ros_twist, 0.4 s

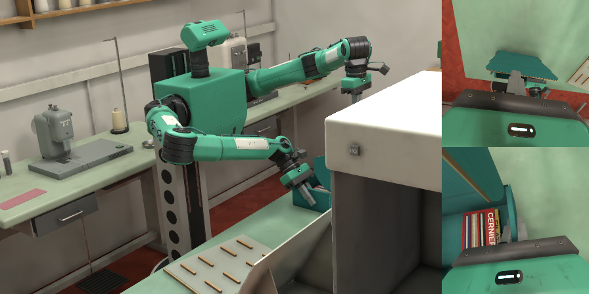R 651 -136 835, 64 0 -77, -1 -100 -1, 9. L 736 4 1111, 1 -1 -100, -1 -100 1, 0. Base. Camera 1647 -1607 1650, -65 69 -32, 74 66 -8

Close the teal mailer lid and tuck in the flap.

right_twist: {linear: {x: 0.000, y: 0.000, z: 0.000}, angular: {x: 0.00, y: 0.00, z: 0.00}}
right_gripper: {position: 0.000}
left_twist: {linear: {x: 0.003, y: 0.005, z: 0.000}, angular: {x: 0.00, y: 0.00, z: 0.00}}
left_gripper: {position: 0.000}
cmd_vel: {linear: {x: 0.000, y: 0.000}, angular: {z: 0.000}}
